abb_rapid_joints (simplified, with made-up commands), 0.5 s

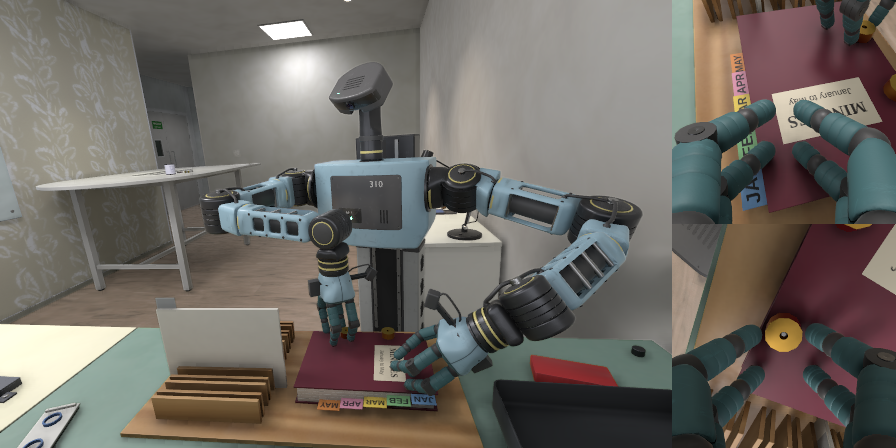R joints 87 15 -93 104 -94 87 -135, 373 27 61, 0 0 -100, 71 71 0, 31, tips 18 -24 131, 19 23 131, -19 23 131, -19 -24 131. L joints 52 73 -65 105 -54 57 -164, 446 188 71, 6 -79 -62, -100 -7 0, 12, tips 18 14 131, 19 -14 131, -19 -15 131, -19 15 131. Torso joints 626. Base. Camera 896 298 438, -87 -43 -24, -43 90 -6
T_ROB_R: MoveAbsJ [86.9,14.6,-92.8,104.3,-93.9,87.2,-135.2], v10, fine, tool0;
T_ROB_R: g_MoveTo 30.8;
T_ROB_R: Set_thumb [18.0,-23.6,131.3];
T_ROB_R: Set_index [18.6,23.4,131.3];
T_ROB_R: Set_middle [-18.6,23.3,131.3];
T_ROB_R: Set_ring [-18.6,-23.7,131.3];
T_ROB_L: MoveAbsJ [51.9,72.9,-64.9,105.2,-53.6,57.5,-163.9], v10, fine, tool0;
T_ROB_L: g_MoveTo 12.0;
T_ROB_L: Set_thumb [18.4,14.4,131.4];
T_ROB_L: Set_index [18.6,-13.8,131.1];
T_ROB_L: Set_middle [-18.6,-14.7,131.4];
T_ROB_L: Set_ring [-18.6,14.9,131.3];
Set_torso [625.8];
Set_base [0.0,0.0,0.0];

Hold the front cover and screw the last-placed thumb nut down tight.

T_ROB_R: MoveAbsJ [86.9,14.5,-92.8,104.1,-93.8,87.2,-135.2], v10, fine, tool0;
T_ROB_R: g_MoveTo 12.0;
T_ROB_R: Set_thumb [18.7,-18.7,131.2];
T_ROB_R: Set_index [18.6,18.7,131.3];
T_ROB_R: Set_middle [-18.6,14.2,131.2];
T_ROB_R: Set_ring [-18.6,-14.6,131.2];
T_ROB_L: MoveAbsJ [51.7,72.7,-65.1,105.0,-53.6,57.5,-164.0], v10, fine, tool0;
T_ROB_L: g_MoveTo 11.7;
T_ROB_L: Set_thumb [18.4,14.5,130.7];
T_ROB_L: Set_index [18.6,-14.3,131.2];
T_ROB_L: Set_middle [-18.6,-14.0,131.2];
T_ROB_L: Set_ring [-18.6,12.7,131.3];
